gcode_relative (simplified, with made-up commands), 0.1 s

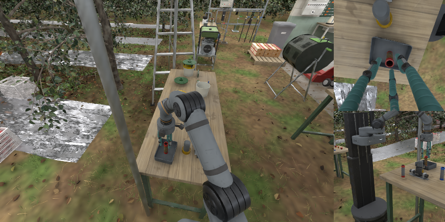R 561 296 107, 1 1 -100, -63 -77 -1, 51. Base. Camera 24 186 847, 74 15 -65, 19 -98 0

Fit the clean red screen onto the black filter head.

G91 G1 X0.2 Y-14.9 Z12.8 A0.0 B0.0 C0.0 S55.8
